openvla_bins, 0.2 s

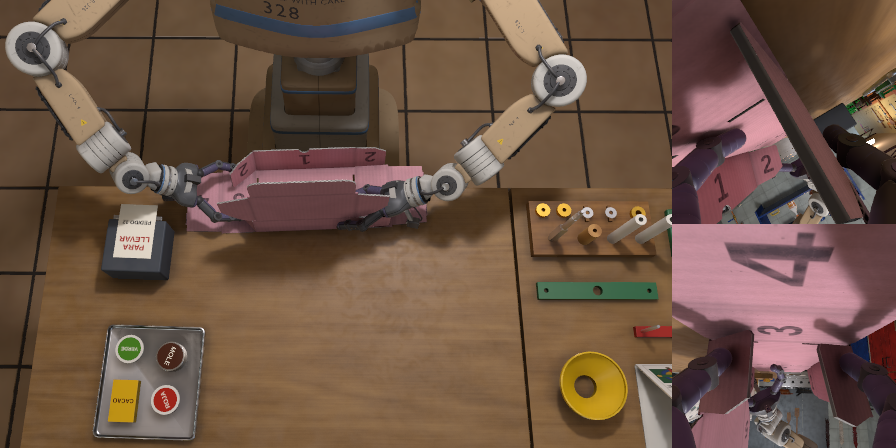R -214 -63 1356, 80 15 58, -4 -95 31, 86, tips 0 -50 147, 0 52 147. L 22 -25 1343, -87 25 43, -15 69 -71, 60, tips 0 39 146, 0 -38 147. Base. Camera 2103, 0 -31 -95

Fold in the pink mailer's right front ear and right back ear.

131 129 128 128 128 128 133 128 128 128 128 127 128 128 128 128 128 128 128 161 128 128 128 128 128 128 128 128 128
